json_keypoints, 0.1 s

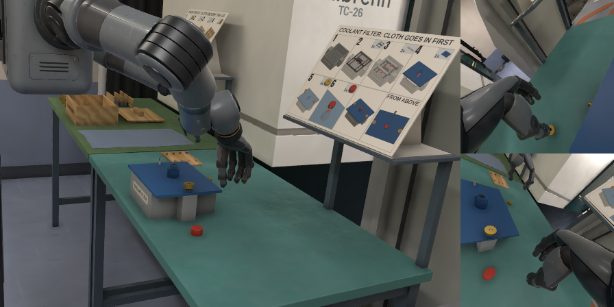R 458 -182 967, 0 -1 -100, 82 58 0, 36, tips 17 21 124, 26 72 124, 6 73 125, -15 73 121. L 568 176 967, 0 0 -100, -90 43 0, 54, tips 17 -11 124, 27 -82 125, 6 -82 125, -16 -82 121. Base. Camera -104 -1200 1366, 46 84 -28, 89 -45 10
{"right": {"points": [457.8, -180.9, 1086.7, 435.1, -197.6, 966.8, 480.5, -165.5, 966.6], "thumb": [16.8, 20.6, 123.5], "index": [25.8, 72.3, 124.4], "middle": [5.6, 73.1, 125.0], "ring": [-14.9, 72.6, 121.4]}, "left": {"points": [568.5, 175.9, 1087.4, 534.8, 191.6, 967.4, 601.7, 159.7, 967.4], "thumb": [16.7, -11.2, 123.7], "index": [26.7, -81.7, 124.6], "middle": [5.6, -82.0, 124.6], "ring": [-15.7, -82.1, 120.7]}, "base": [0.0, 0.0, 0.000]}

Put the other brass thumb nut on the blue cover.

{"right": {"points": [457.9, -181.0, 1086.6, 435.1, -197.8, 966.7, 480.7, -165.5, 966.5], "thumb": [16.7, 20.2, 123.7], "index": [25.9, 72.3, 124.3], "middle": [5.6, 73.2, 125.0], "ring": [-14.9, 72.2, 121.3]}, "left": {"points": [588.4, 203.8, 1069.2, 554.1, 217.6, 949.2, 623.2, 191.2, 949.3], "thumb": [16.8, -11.3, 123.7], "index": [26.7, -81.2, 124.4], "middle": [5.6, -82.7, 124.9], "ring": [-15.4, -82.3, 120.7]}}
